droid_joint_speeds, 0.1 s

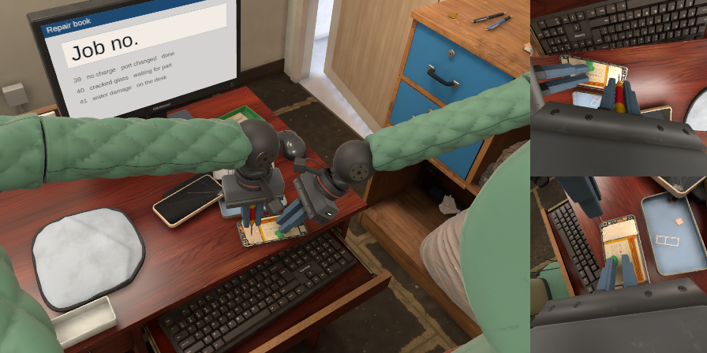R joints 82 64 -115 122 83 -24 -21, 607 -194 23, 19 64 -74, 96 -28 0, 13. L joints 91 16 -110 110 83 -71 76, 616 -117 75, 2 -1 -100, 31 95 0, 13. Torso joints 657. Base. Camera 95 211 824, 58 -40 -71, -53 -85 4

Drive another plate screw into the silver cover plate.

[-0.01, 0.00, -0.01, -0.01, 0.01, 0.01, -0.02, 0.88, -0.11, -0.02, 0.10, -0.02, -0.10, -0.16, 2.06, 1.00, -0.011, 0.000, 0.000, 0.00]
